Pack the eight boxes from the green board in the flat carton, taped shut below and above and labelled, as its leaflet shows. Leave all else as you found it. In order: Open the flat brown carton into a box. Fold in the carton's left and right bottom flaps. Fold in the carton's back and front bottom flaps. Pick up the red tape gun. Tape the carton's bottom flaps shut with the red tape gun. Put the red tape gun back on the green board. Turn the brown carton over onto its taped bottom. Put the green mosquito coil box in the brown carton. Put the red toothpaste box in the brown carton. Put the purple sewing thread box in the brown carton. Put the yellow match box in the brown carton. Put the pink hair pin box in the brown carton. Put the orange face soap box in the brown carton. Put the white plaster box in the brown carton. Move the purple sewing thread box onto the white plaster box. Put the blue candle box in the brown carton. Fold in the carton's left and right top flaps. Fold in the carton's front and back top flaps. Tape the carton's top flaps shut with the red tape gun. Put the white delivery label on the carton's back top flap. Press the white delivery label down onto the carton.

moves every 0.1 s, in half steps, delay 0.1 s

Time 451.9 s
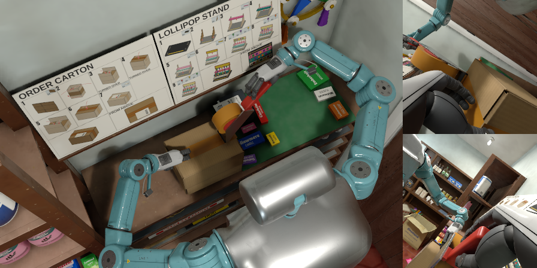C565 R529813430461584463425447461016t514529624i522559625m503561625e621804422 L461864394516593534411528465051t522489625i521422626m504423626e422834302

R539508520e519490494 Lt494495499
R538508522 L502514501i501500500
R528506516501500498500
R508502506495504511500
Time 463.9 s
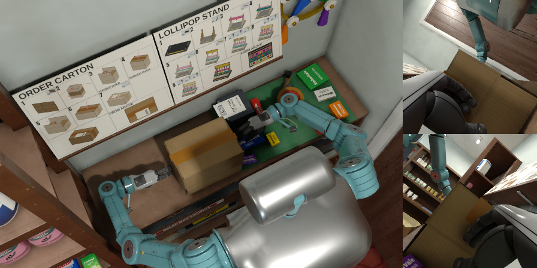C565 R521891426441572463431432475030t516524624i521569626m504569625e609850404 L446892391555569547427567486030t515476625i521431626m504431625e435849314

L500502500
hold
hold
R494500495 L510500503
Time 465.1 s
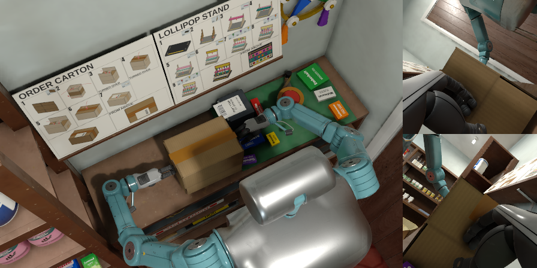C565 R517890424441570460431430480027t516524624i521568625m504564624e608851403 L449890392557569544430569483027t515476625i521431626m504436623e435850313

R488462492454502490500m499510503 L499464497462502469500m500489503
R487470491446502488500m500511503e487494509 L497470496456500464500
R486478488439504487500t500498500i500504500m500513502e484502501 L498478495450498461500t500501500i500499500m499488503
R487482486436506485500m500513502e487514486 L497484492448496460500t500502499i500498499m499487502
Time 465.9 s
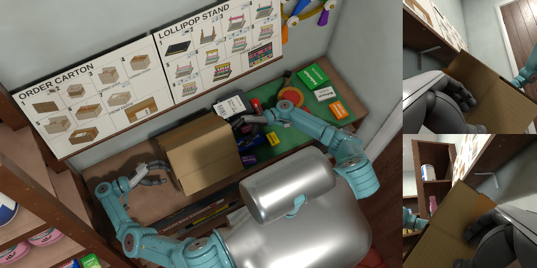C565 R515878419445531423420454539037t515522624i521572625m504574625e606854401 L447880386589545509473568432035t515478625i521428625m504427625e435847318

R491488478436516476500t500497500m500511501e532518463 L502492483445486458500t500502500m500488502
R489488477438518475500t500495500i500510500m500512500e540508471 L506494480444484460500t500505500i500493500m500485501e509526433
R489486477439518474500t500497500e545498482 L506494480446484461500t500503500e511526425
R487488478438516471500t500495500i500511499m500511500e547488495 L506494480444484465500t500505500i500491500m500484501e510520420
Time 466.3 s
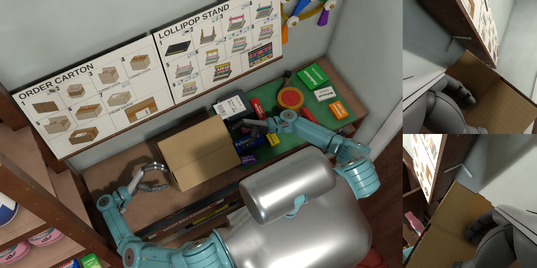C565 R514875415437505422422491562048t515517624i521577625m504582625e613857394 L447877382598520507498540408045t515482625i521424625m504421625e435851308

R487488478439516469500i500510500e546476507 L506492483441484466500t500503500i500494500m500488501
R484486478442514468500t500495500i500510500m500508501e540464523 L506490483441482466500t500505500i500492500m501486501
R483486480443514466500t500496500i500509500e530450538 L508490484442482468500i500494500m501489501e497490422
R480488483442512464500t500496500i500508500m500505501e518436556 L509490487441484470500t500505500i500492500m501488501e492480431
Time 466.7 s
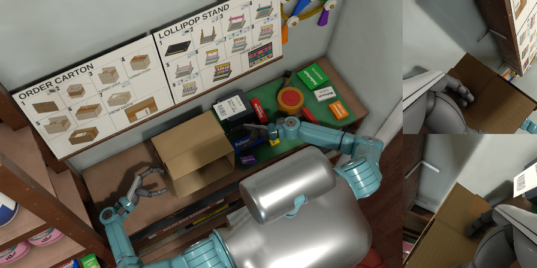C565 R512872413428491431432531567059t515513624i521585625m504589625e624852395 L446875379599502515515503401055t515486625i521417625m504415624e435852290

R479488485442510464500t500495500i500508499m500505500e502420571 L507490490440484472500t500504500m501489501
R477488488443508462500m500503500 L505490494438486473500t500505500i500495500m501489501
R477488493443506462500t500495500i500506499m500504500 L505488498438490473500t500505500i500496500m501490501
R479494501443502462500i500502500m500502501 L507490504439494474500i500501500
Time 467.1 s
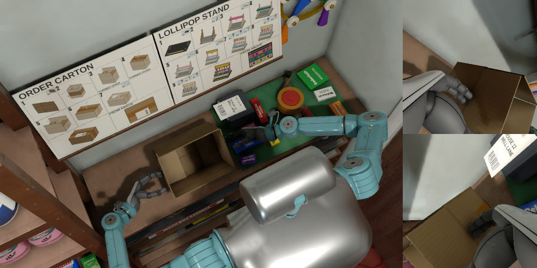C565 R508870412417486446456576548072t515507624i521595624m504593625e626836409 L445873377594492532525451416071t515492625i521408625m504405625e431844277

R483498507444500465500t500496500i500502501m499504501 L506492510439496474500t500505500i500501500m501495501
R482504509447500467500t500497500i500499501m499502501 L506500514441496475500m501499501
R482512509449500467500i500498501 L503508515446496477500m500502501
R483520512454500472500i500496501m499500501e457498514 L503514515453498478500m500505501
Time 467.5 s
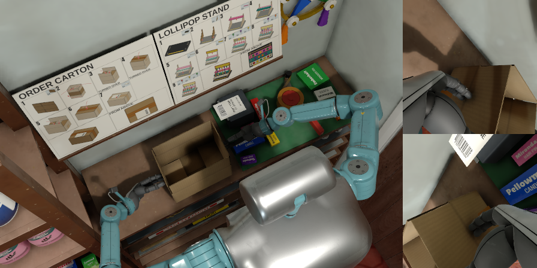C565 R506871415412490453481597515078t515503624i521598624m504595625e617820420 L444873379591492541517417447079t515497625i521408625m505398625e423833278

R484524510461498476500i500495501m499499501e462518505 L503520517458500481500m500507502
R486524506471498483500i500496501m500498501 L503520515470500485500m500508501
R487520503480500490500i500497500m500497501 L505518512480500490500m500508501
R490518497488500496500m500497501 L506518505490500493500m500506501
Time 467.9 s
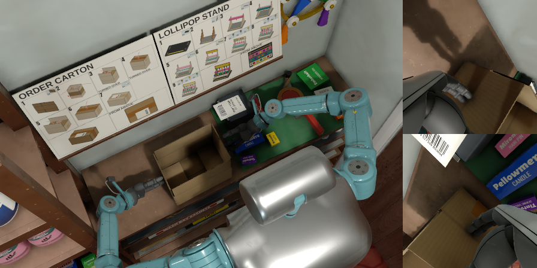C565 R504877418411494455498600491076t515503624i521592626m504595625e610821422 L443877381589494544508405471076t515498625i521408625m504406625e421832285

R493514496i500499500m500497501 L507514504m500503501
Rm500499501 L507510504
L508504502m499497501
Rm500503501 Lm499494501
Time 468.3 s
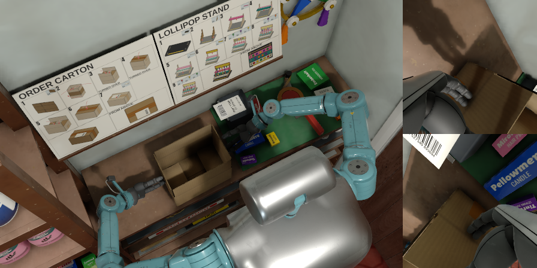C565 R503879418411494455499599488072t515503624i521591626m504589625e608822422 L443879382589494545507404474071t515498625i521408625m505415625e422833287

Ri500501500 Lm499493501
Rm500504501 Lm499491501
R504496502500500500500t500495500i501507500m500510501 L499498497503506499500t500496499i500507500m500505500
R523492512501500498500t500489500i501514499m500518500 L483492489511512505500t500490499i500513500m500511500
R544490524505500494500t500486498i500514498m500520498 L478486486522522514500t500489500i500513501m500512500
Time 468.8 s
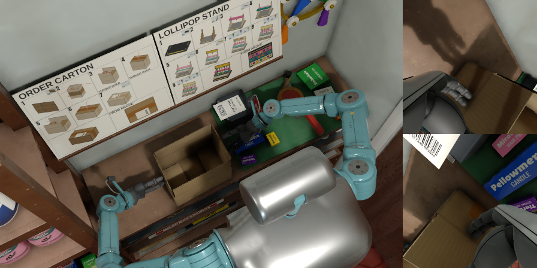C565 R504879418411494455500599488075t515502624i521593626m504592626e608822422 L443879381590494543506404474071t515497625i521410625m504412626e422834287

R558486532511500488500i500508498m500510498 L489484486534536522500t500487500i500513500m500512500
R565486535517500480500t500496499m500502500 L503484490542544528500t500489500i500512500m500511500
R570488543523500472500 L507484490543546531500t500490500i500511500m500506500
R574488544526498466500m500498500 L504482488543546531500t500490500i500505500m500505500
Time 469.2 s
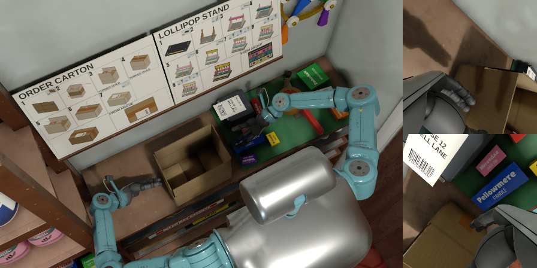C565 R515877424411506455509600496096t515488623i521603625m504609625e616815422 L441876378598501520511414451040t515483624i521427625m504429626e422834290

R573488542528496463500i500503499m500499500 L500484487544546529500t500501500i500501500m500501500
R569488540530496464500 L498484486544546529500t501492498i500507498m500505498
R568490539530496464500 L495482484545548530500t500499500i500502500m500501500e494488512
R568492539529494461500 L496482482545548530500t501496500i500502500m500502500
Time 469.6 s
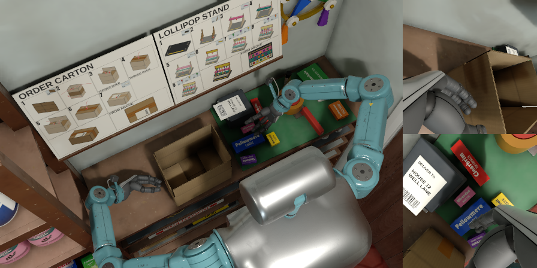C565 R531875433417537458533593517096t515488623i521604625m504607625e621801422 L441874374597522491507436423028t515477624i521433625m504433625e421834293

R567490541529494461500 L494482481544546529500t501488497i500507498m500504499
R565490540528494463500e506476496 L495482479544546529500t500501500i500499500m500499500
R566492538526492462500e512492495 L494482477544546529500t499501501e496498498
R566492538526492462500e506496496 L494480477544546529500t499505502e494482490
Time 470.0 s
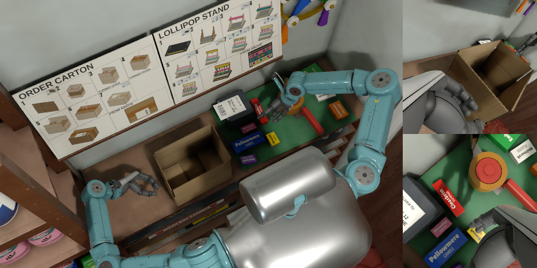C565 R546875442433566467555575536096t515488623i521604625m504607625e623792421 L440871369582549471488464407015t516468622i521439624m504437624e420832293

R565492540526492462500 L494480477544546529500
R564496537525490459500 L493484474544546529500
R562494536525490459500e497500501 L494484472544546529500e496492487
R564494537524490461500e502506501 L494482472544546529500e493478470
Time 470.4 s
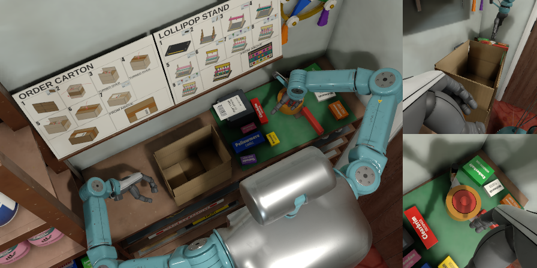C565 R561874451457587478570548552096t515488623i521604625m504607625e624790421 L437868363557575467461489408024t515473624i521434625m504434625e419828290

R568496539523490460500e503512499 L495484470544546529500
R566496538521490463500 L495484470544546529500
R562498536518492469500 L494484468544546529500
R557500534514494473500e508514497 L491484464542546528500
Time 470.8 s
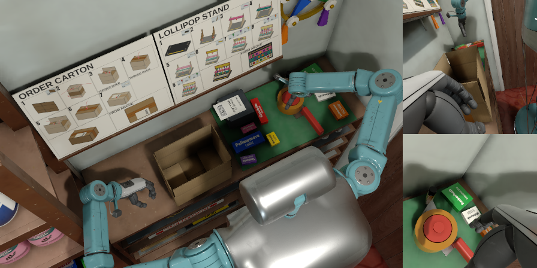C565 R576873460484598492575517564096t515488623i521604625m504607625e625792420 L435865358529594480433504426024t515473624i521434625m504434625e417823283

R551498528511496479500e514514494 L489484461540542527500
R538500522506496488500 L491486469530532520500
R519498512503498495500
L499500497
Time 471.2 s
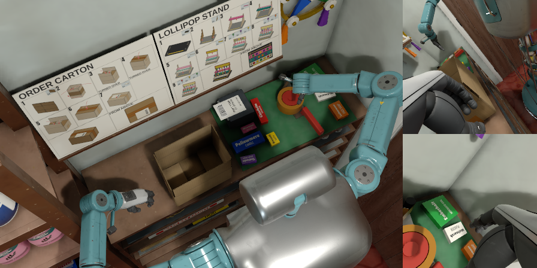C565 R586873466499600499574501567096t515488623i521604625m504607625e628794419 L432862352508600500415507448024t515473624i521434625m504434625e417810272

L497500501500500500500
R498500499
hold
hold
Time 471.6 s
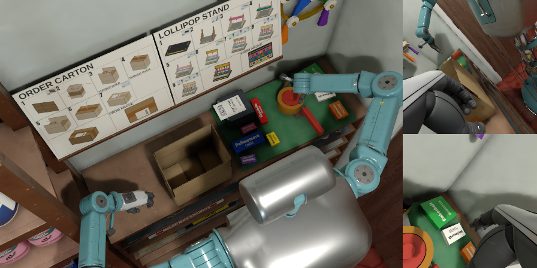C565 R587873467500600500574500567096t515488623i521604625m504607625e628794419 L432862351506600503413507452024t515473624i521434625m504434625e417809271

hold
B504498500
B514491500
B526482500
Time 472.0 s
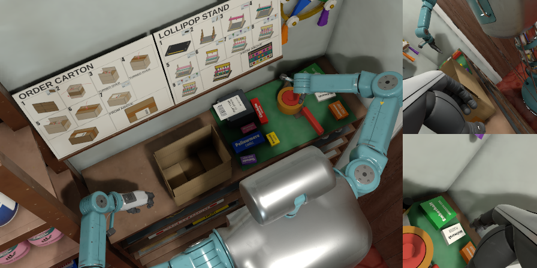C565 R588873467500600500574500567096t515488623i521604625m504607625e628794420 L432862351506600503413507452024t515473624i521434625m504434625e417809272

B533477500
B533477500
B525483500
B511493500
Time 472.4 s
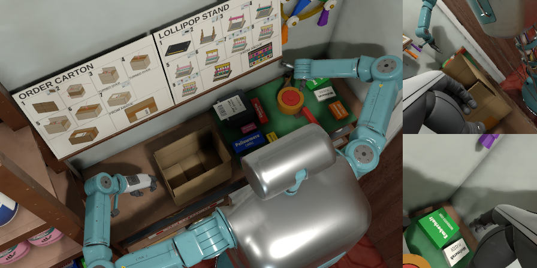C565 R590873484500600499574500567096t515488623i521604625m504607625e630794436 L434862368506600503413507452024t515473624i521434625m504434625e419810288

hold
hold
hold
hold
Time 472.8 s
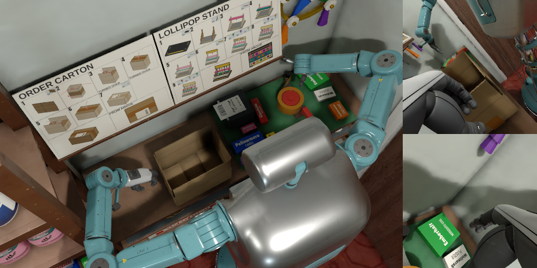C565 R590872486500600500574500567096t515488623i521604625m504607625e630794439 L434862370506600503413507452024t515473624i521434625m504434625e420810291

hold
hold
hold
hold
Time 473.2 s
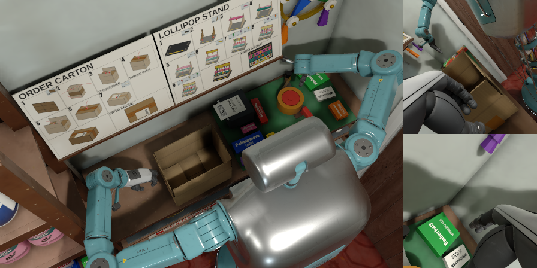C565 R590873486500600500574500567096t515488623i521604625m504607625e630794439 L434862370506600503413507452024t515473624i521434625m504434625e419810291

hold
Rt500499500i500503499
Rt501494498i500509496m500503498
Rt500486493i500515492m500511493
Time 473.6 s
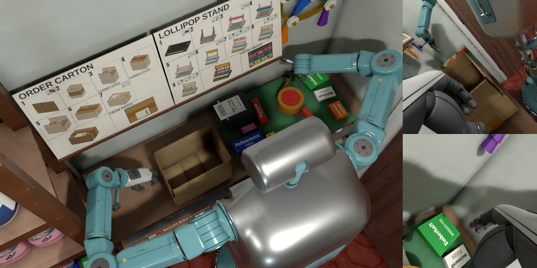C565 R590873486500600500574500567096t515488623i521605625m504607625e630794439 L434862370506600503413507452024t515473624i521434625m504434625e420810291

Rt500481487i500520486m500517488
Rt502482487i500520485m500517488
Rt501488489m500513490
Rt498494494m500508493
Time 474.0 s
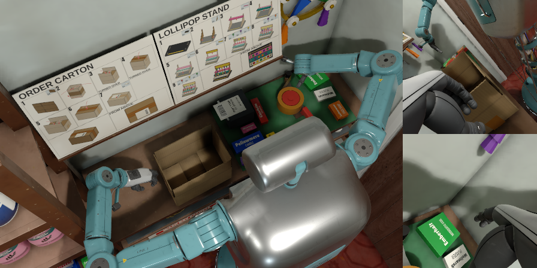C565 R590873486500600500574500567096t516469612i521624613m504622615e630794439 L434862370506600503413507452024t515473624i521434625m504434625e420810291

hold
Rt499499499i500500499
R503504504t501505505i500492506m500495506
R505514512500502500500t501511509i500487510m500489510
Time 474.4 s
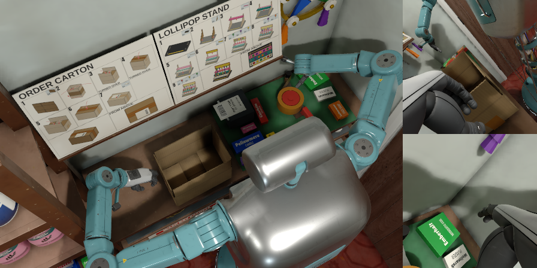C565 R590873486500600500574500567096t514464606i521630607m504630608e630794439 L434862370506600503413507452024t515473624i521434625m504434625e420810291

R510528521500504500500t501512509i500488510m500488510
R512538529500506500500t500510507i500488509m500486509
R517546538501508498500t500507504i500494504m500494504
R518554543501510498500i500494503m500494503
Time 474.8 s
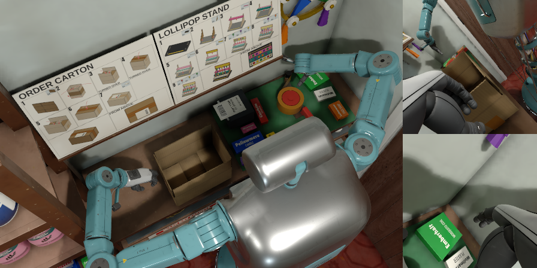C565 R592878490500600499576500565096t515475616i521617618m504617619e628796440 L434862370506600503413507452024t515473624i521434625m504434625e420810291

R519558546502512501500t500504502m500497502
R519558546502512501500t500503502m500499500
R520556544503510499500i500494502m500496501
R519550539503510499500t500494497i500499500m500499500e457532510
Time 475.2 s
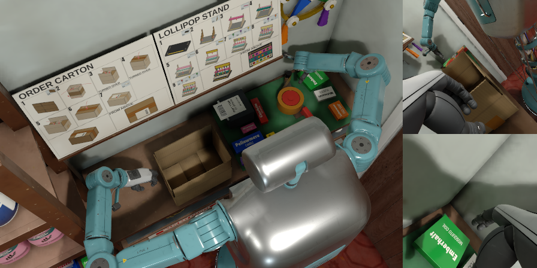C565 R595888499500600500580500559096t515481619i521611621m504612622e621804443 L434862370506600503413507452024t515473624i521434625m504434625e419809291

R516540531t500501501i500501500m500500501
R512530524501504498500t500502501
R508522515
R503510508502502501500
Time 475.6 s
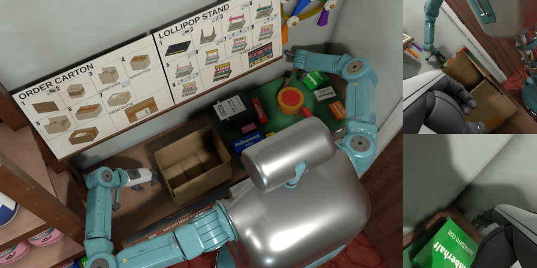C565 R599898506501600500584499555096t515479619i521610622m504611623e613810444 L434862370506600503413507452024t515473624i521434625m504434625e419810291

R501502503
R500500500500500500500
hold
R500500500
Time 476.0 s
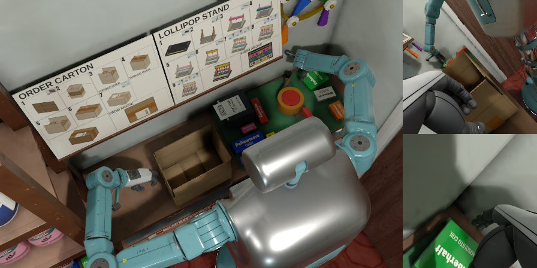C565 R600900508501600501584499554096t515483620i521611622m504612623e612812444 L434862370506600503413507452024t515473624i521434625m504434625e419810291

hold
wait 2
R501500498
hold
hold
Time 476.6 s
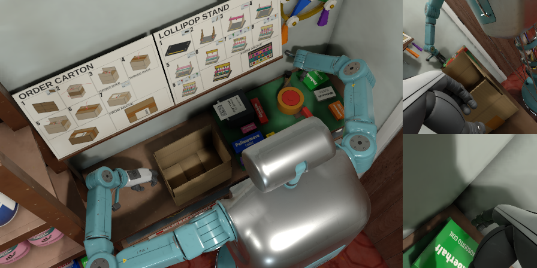C565 R600900508501600500584499554096t515483620i521611622m504612623e612812444 L434862370506600503413507452024t515473624i521434625m504434625e419810291

hold
R501516498500502500500
R501532498t500503502i500496502m500496502
R501536498500502500500t500509504i500491504m500491503
R503530499500502500500t500510503i500494502m500492501
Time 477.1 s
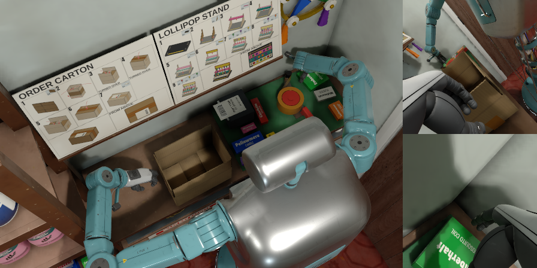C565 R600904507501600500585499553096t515483621i521610622m504611623e611814443 L434862370506600503413507452024t515473624i521434625m504434625e419810291

R500518500t500507502i500495502m500498500
R500508500t500498499i500501500m500498500
Rt500497499i500499500
Rt500506502i500494502m500495501
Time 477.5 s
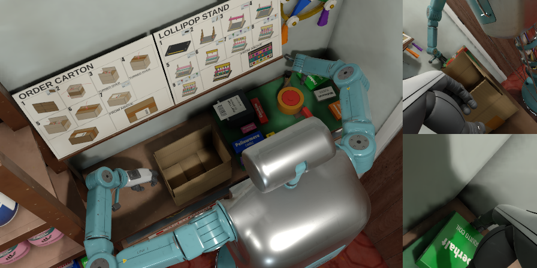C565 R600907507501600500585499552096t515489623i521604625m504604625e608817443 L434862370506600503413507452024t515473624i521434625m504434625e419810291

Rt500515503i500488503m500493501
Rt501522504i500486504m500492501
R498504499
Rt501523504i499482502m500488500
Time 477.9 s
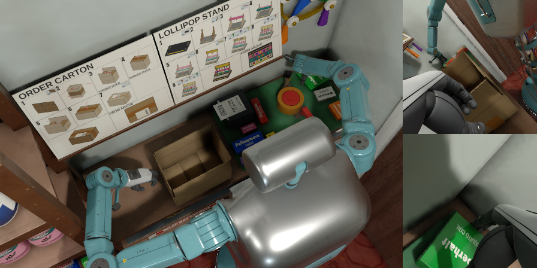C565 R600908507501600501585499552096t515491624i521602625m504601625e608817443 L434862370506600503413507452024t515473624i521434625m504434625e420810291

hold
R500498500
R499472497500498500500i500486502
R497440492500492500500t500522504i500487502m500491500
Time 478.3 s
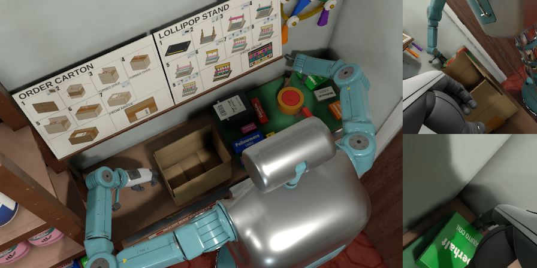C565 R600907507501600500585499553094t515490624i521599625m504599625e609817443 L435862370506600503413507452024t515473624i521434625m504434625e420810291

R489418472500476500500t500521504i500489502e566428498
R480416447499462502500t500520504e587430484
R462422429499450502500t500523504i500488502e591450472
R437430421499440502500t499524504i500486502e576464469
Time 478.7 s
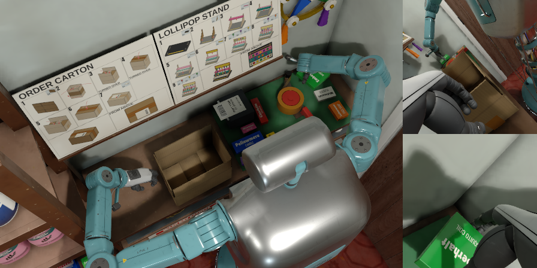C565 R597891499500600500573500569095t515489624i521599625m504599625e622805442 L434862370506600503413507452024t515473624i521434625m504434625e420809291

R417440415499436502500m500490500e544472480
R404450415497434501500t499523504e524476488
R400458415498434499500e504484497
R399462417498434499500e494486504
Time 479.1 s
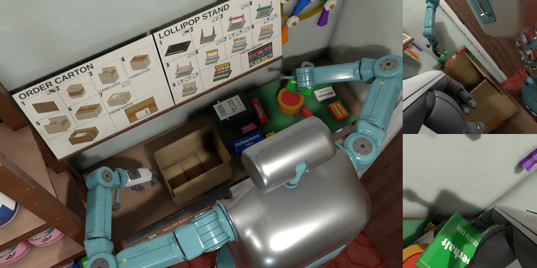C565 R579879482500600500534500594095t515490624i521599625m504599625e633798437 L434862370506600503413507452024t515473624i521434625m504434625e420809291

R397464416497434501500t500522504i500488502m500491500e487480509
R398464414497434501500e478482511
R398462414497434501500e468478515
R400464415497434501500
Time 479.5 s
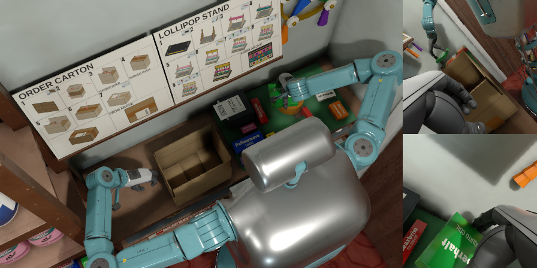C565 R560872466500600500492500600095t515490624i521599625m504599625e630795439 L434862370506600503413507452024t515473624i521434625m504434625e419810291

R399466417498434499500
R396464418498434499500e434474520
R396466418498434499500e427470519
R396468418498432499500e421470514
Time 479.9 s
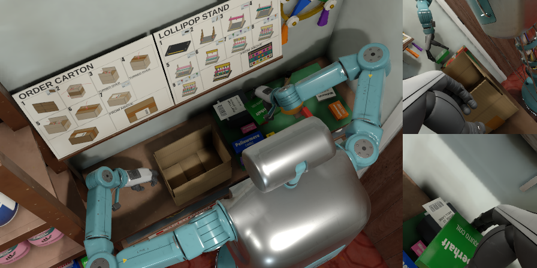C565 R536863445502600499441502581095t515490624i521599625m504599625e619790443 L434862370506600503413507452024t515473624i521434625m504434625e419810291

R396470418498432499500e414468510
R392470421498432499500e408468505
R392474421499432497500e400470498
R392478421499432497500e393474490
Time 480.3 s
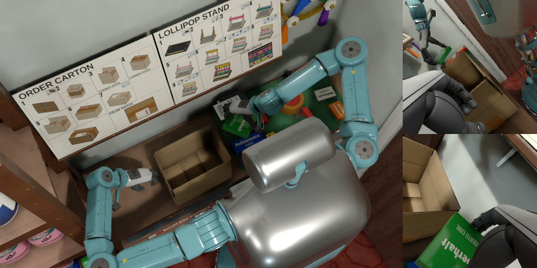C565 R517858430503600500412503547095t515490624i521599625m504599625e600783445 L434862370506600503413507452024t515473624i521434625m504434625e419810291

R391484422501434498500e390476482
R391500422499434497500e383494474
R397526425499434497500e388522472
R405556431498438499500t501521504m500490501e392550470
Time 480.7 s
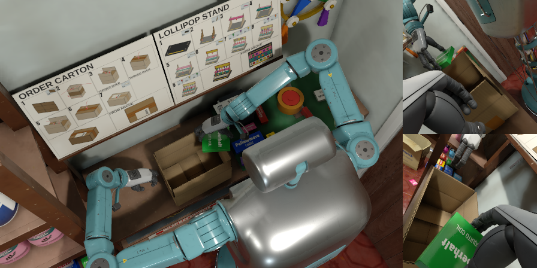C565 R494855413506600502400506500095t515490624i521599625m504599625e576778441 L435862370506600503413507452024t515473624i521434625m504434625e420810291

R418588445497448501500
R431608463497458501500
R442622482497470501500e450642470
R447628498499482502500t500523504i499487502e471662460
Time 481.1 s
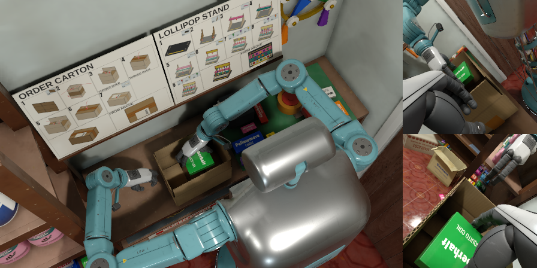C565 R475875400506600503410507458095t515489624i521599625m504599625e556794435 L434862370506600503413507452024t515473624i521434625m504434625e419810291

R462626505499490502500e485656450
R478616509e495630444
R491596509500498500500e499598448
R499574506e503568459
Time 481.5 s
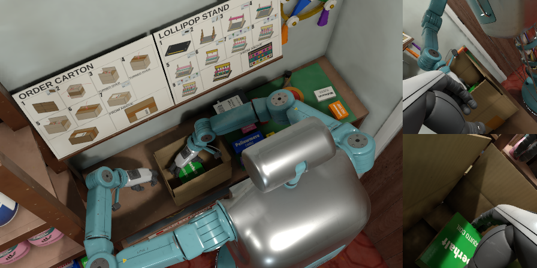C565 R467899400505600502413506451095t515490624i521599625m504599625e551825425 L434862370506600503413507452024t515473624i521434625m504434625e420809291

R503548504e505542473
R504524502e505524487
R502508501e504512493
Re503504499
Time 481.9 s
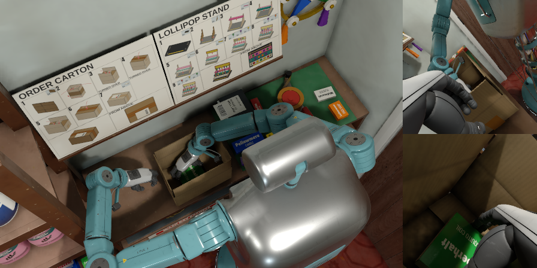C565 R467907400505600502413505451095t515490624i521599625m504599625e552835418 L435862370506600503413507452024t515473624i521434625m504434625e419810291

hold
R502502501
hold
Rt499521504i500487502
Rt499520504i500490502m501491500
Rt499513503i500496502m501495501
Rt500504501i500499500m500501500
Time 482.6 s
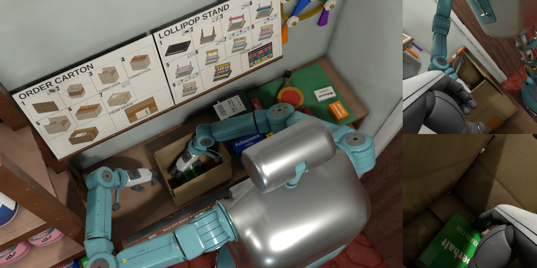C565 R467907401505600502413505451095t515489624i521599625m504599625e552836418 L434862370506600503413507452024t515473624i521434625m504434625e419810291

Rt500499500i500502500m500505500
R500504500t500499500i500503499m500506500
hold
Ri500503499
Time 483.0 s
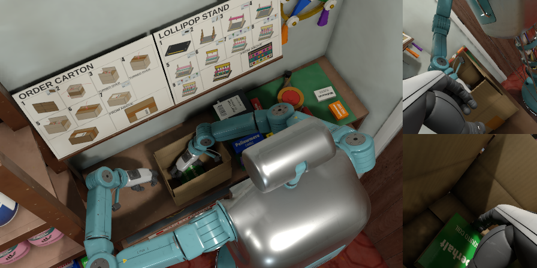C565 R467908401505600502413505451096t515487623i521603625m504604626e552836418 L434862370506600503413507452024t515473624i521434625m504434625e419810291

hold
R500494500
R503464499
R506430501500502500500
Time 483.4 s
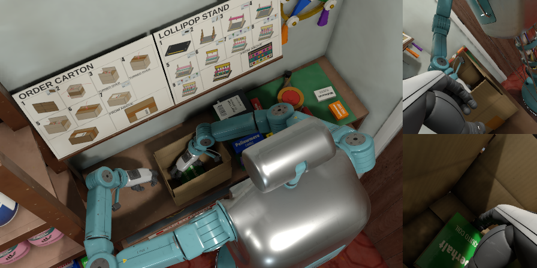C565 R467907401505600503413506451096t515488623i521606624m504606626e552836418 L434862370506600503413507452024t515473624i521434625m504434625e419810291

R520396510499506502500
R535374520498512504500e550438570
R544364524498516504500
R548366525496518503500
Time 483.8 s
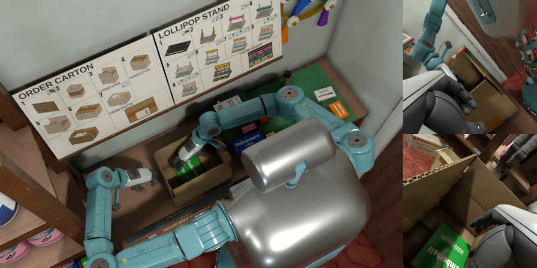C565 R471887403504600502411504455096t515488623i521606624m504606626e559827429 L434862370506600503413507452024t515473624i521434625m504434625e420810291

R556378526496518503500
R565396531498516504500
R570430535499512502500
R566462534497508501500e570476525
